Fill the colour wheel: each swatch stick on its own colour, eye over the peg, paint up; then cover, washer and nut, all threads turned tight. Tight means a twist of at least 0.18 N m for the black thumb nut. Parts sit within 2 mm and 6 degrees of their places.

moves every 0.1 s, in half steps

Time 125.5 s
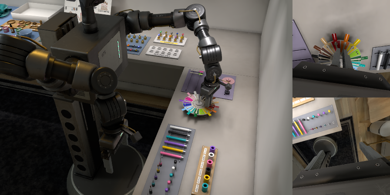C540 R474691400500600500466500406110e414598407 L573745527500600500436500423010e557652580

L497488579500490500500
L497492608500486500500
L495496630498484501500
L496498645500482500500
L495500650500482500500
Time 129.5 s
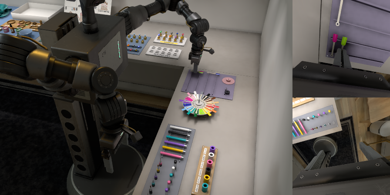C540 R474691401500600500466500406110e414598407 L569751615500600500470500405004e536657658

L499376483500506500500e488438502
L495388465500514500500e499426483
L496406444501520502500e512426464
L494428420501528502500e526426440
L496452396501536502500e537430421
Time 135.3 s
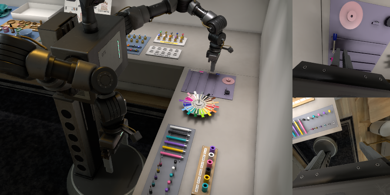C540 R474691401500600500466500406110e414598407 L593749608500600499463499407010e548654640

L512544534502488499500
L505526516
L502512506
hold
L500502500
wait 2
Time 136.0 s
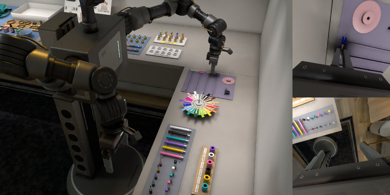C540 R474691401500600500466500406110e414598407 L595754613500600500468500405010e548658641

L499506498500498500500
L497512500
L497516500
L500516500
L500512500
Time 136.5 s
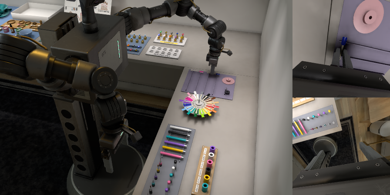C540 R474691401500600500466500406110e414598407 L595757613500600500469500405010e548659641

hold
hold
hold
L500502500500500500497
hold
L500502500500500500497
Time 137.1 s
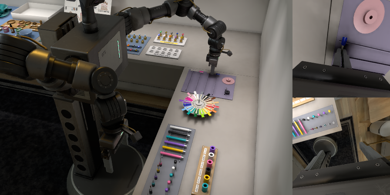C540 R474691401500600500466500406110e414598407 L595757613500600500469500405004e548660641

hold
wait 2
L500490500
L500466500
L498448494500506500500
L490444485500514500500
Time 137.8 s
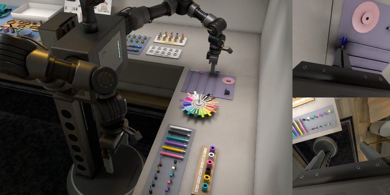C540 R474691401500600500466500406110e414598407 L595752613500600500468500405004e547657642

L482452471500528500500
L472458453500546500500
L462470433500566500500
L450480412501584502500
L440488397501600502500e516468456
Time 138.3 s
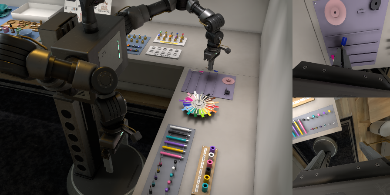C540 R474691401500600500466500406110e414598407 L587742600501600500431501427004e547650640

L434496386500610503500e520468442
L429500380498616501500
L428502378498618501500
L430502379498618501500
L429502380500618500500
